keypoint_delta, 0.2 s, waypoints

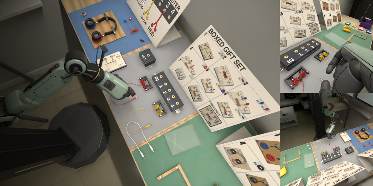R -58 638 226, 27 92 28, 69 2 -72, 9, tips 22 36 128, 24 76 130, 8 53 89, -14 48 80. Camera 1532, 0 96 29, 100 0 0

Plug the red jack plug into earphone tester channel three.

R490519475525496493513495495t500500500i500500500m500500500r500500500
